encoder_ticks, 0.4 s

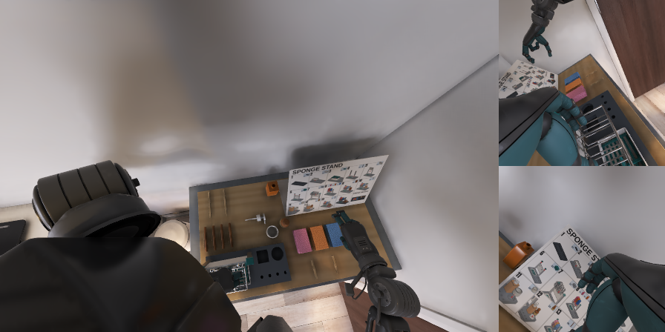R joints 1 39 -20 120 -123 50 142, 464 -137 257, 31 16 -94, 42 86 29, 66, tips 15 6 124, 24 87 125, 6 87 125, -10 40 66. L joints -26 34 -86 137 -56 -77 58, 46 -10 208, 2 -4 -100, -90 43 -3, 52, tips 15 -13 125, 23 -81 126, 7 -80 125, -10 -40 66. Torso joints 708. Base. Camera 197 45 887, 25 30 -92, 77 -64 0
2057,2496,1818,3413,651,2618,3668,66,15,6,124,24,87,125,6,87,125,-10,40,66,1747,2438,1074,3607,1413,1174,2706,52,15,-13,125,23,-81,126,7,-80,125,-10,-40,66,708,0,0,2048

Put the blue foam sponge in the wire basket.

1873,2462,1880,3335,841,2277,3445,67,15,6,124,24,87,125,6,87,125,-10,40,66,1665,2403,989,3516,1118,1053,2826,52,15,-13,125,23,-80,126,7,-80,125,-10,-40,66,707,0,0,2048
